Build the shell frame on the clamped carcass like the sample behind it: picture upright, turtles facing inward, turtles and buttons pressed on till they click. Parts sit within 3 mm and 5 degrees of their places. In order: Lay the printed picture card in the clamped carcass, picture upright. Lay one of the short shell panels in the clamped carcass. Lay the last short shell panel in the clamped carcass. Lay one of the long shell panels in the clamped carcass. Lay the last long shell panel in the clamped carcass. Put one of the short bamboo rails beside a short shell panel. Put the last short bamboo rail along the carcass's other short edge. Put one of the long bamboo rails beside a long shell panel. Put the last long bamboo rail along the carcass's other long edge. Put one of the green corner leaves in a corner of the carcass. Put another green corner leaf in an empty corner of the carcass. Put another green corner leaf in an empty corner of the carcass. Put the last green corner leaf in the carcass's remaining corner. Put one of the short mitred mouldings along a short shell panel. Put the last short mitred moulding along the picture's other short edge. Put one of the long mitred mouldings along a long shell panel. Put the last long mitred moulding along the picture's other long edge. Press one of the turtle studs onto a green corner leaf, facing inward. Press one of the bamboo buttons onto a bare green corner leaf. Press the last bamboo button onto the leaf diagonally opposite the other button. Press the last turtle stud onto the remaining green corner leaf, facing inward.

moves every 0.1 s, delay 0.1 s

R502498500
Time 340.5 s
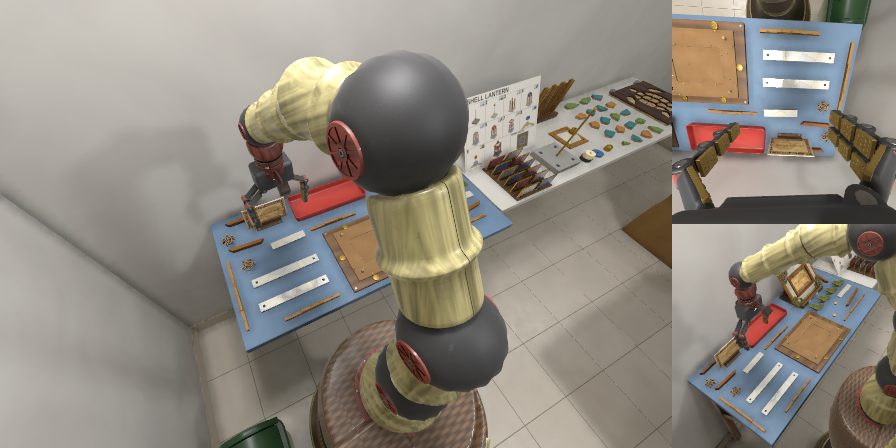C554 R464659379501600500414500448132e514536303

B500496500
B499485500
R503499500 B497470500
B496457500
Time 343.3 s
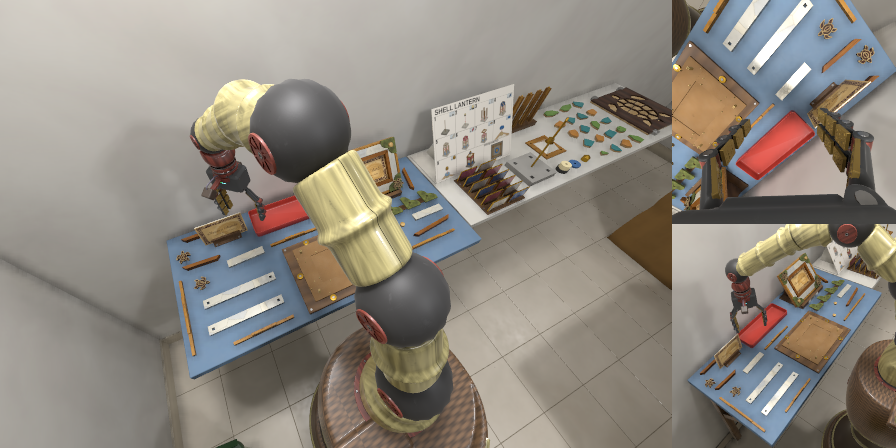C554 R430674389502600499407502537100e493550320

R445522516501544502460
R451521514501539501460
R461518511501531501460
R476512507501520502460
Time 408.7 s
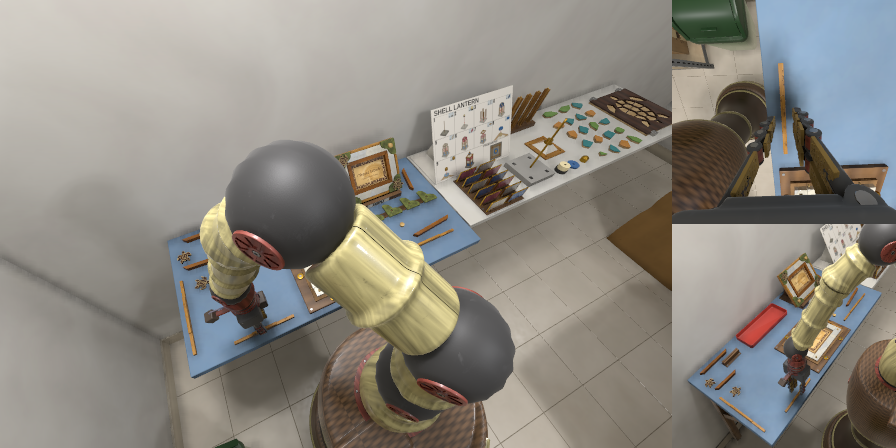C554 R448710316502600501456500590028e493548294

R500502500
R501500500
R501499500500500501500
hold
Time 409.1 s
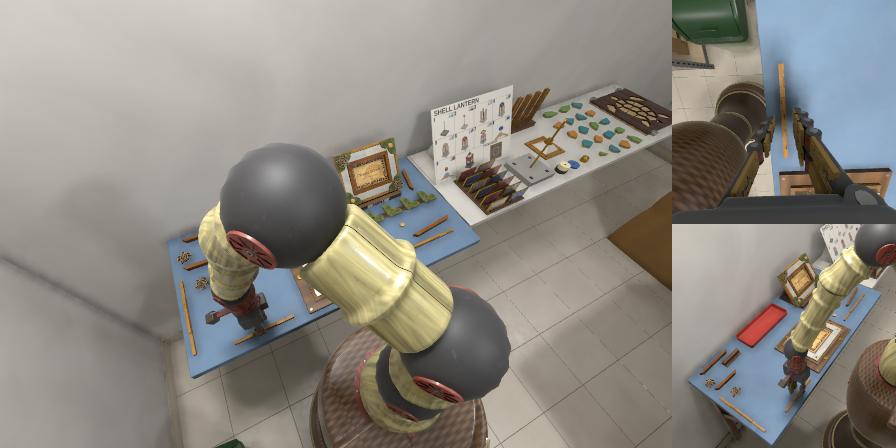C554 R448712316501600500456500590028e491550295

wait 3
R502498500
R503498501
hold
hold
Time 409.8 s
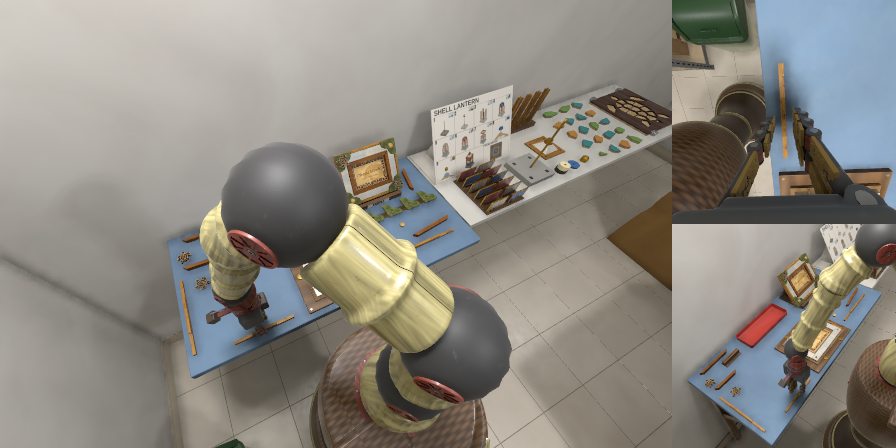C554 R448712316500600500456500590028e491550295

hold
R502502499
R504507500
R504511500
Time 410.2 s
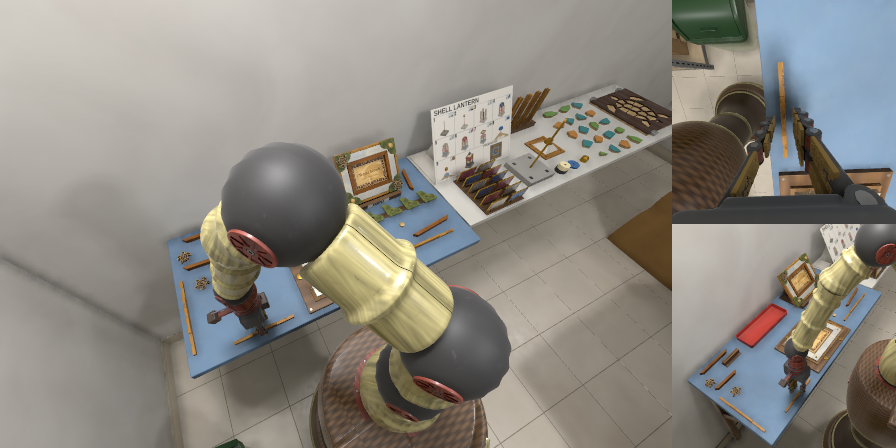C554 R448713316500600500456500590028e491550295

R502512500
R501510500
R501506500
R501502500
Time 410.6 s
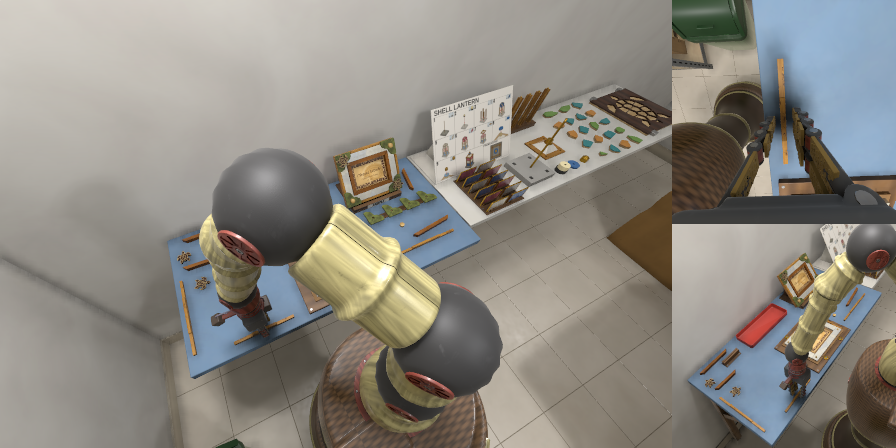C554 R449718317501600500456500590028e488553297

hold
hold
R502499499500499500472
hold
hold
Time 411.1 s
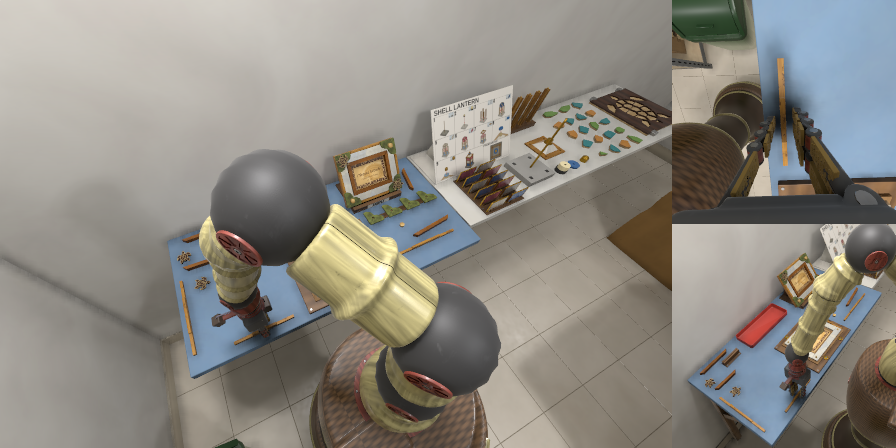C554 R449719317501600500456500590028e487554297

R501498500
hold
hold
hold
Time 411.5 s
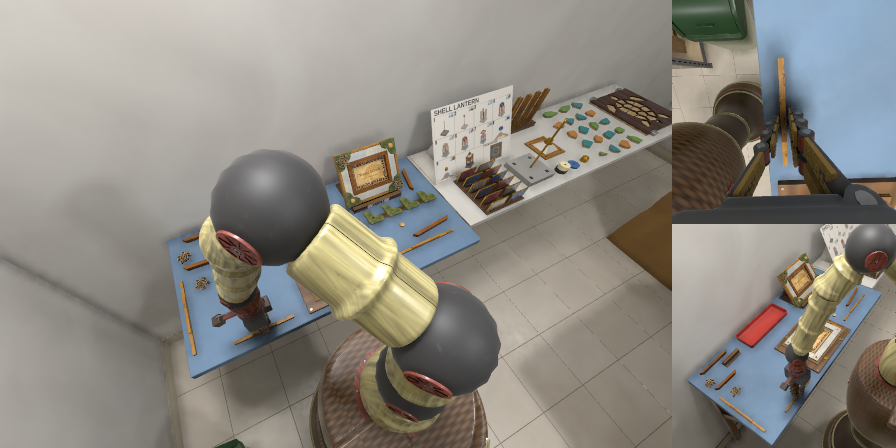C554 R449719317501600500456500590010e487554297

hold
hold
hold
hold
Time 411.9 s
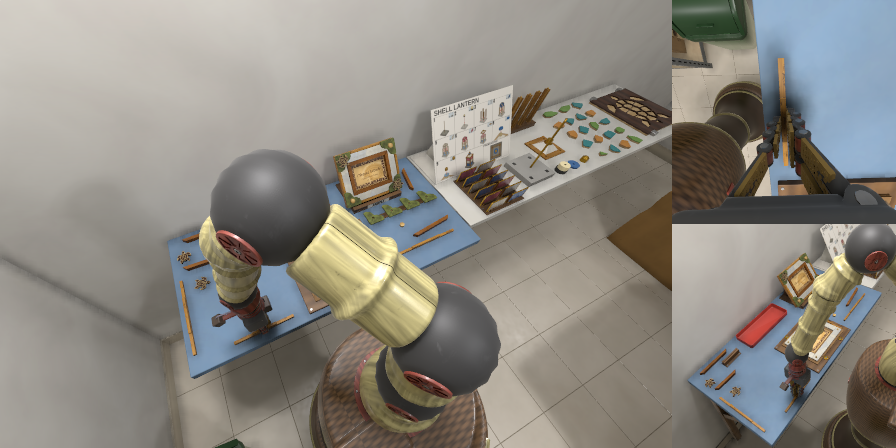C554 R449719317501600500456500590008e487554297

hold
R501494500
R502488501
R505481506500494500500
R510476513500486500500
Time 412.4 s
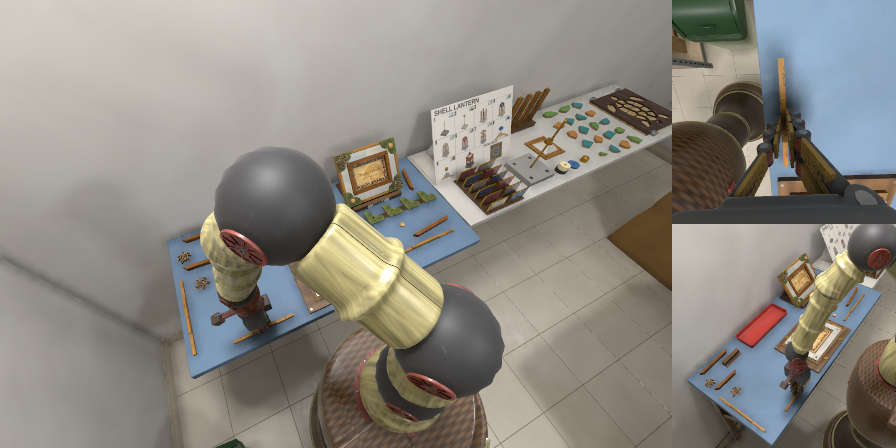C554 R449716317501600500455500589008e489552297

R516473524500475500500
R521474533500466500500
R524479539500460500500
R526485541501458499500
